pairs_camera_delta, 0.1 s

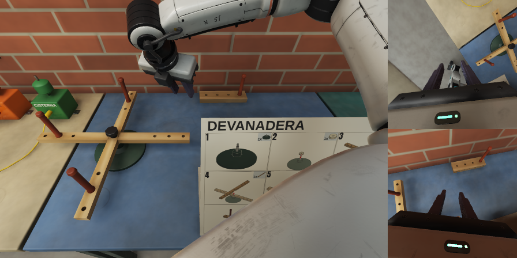R -33 -119 544, 19 22 96, 93 27 -24, 42. L -443 93 129, 0 66 75, 45 -67 59, 54. Base. Head -31 48. Camera 502, 0 -67 -74

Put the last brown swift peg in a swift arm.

R: position x=+42 y=-20 z=+22 rotation rx=+0.1 ry=+1.1 rz=+1.1 | L: position x=+0 y=+0 z=+0 rotation rx=+0.0 ry=+0.0 rz=+0.0 | base forward=+0 left=+0 turn_left=+0.0
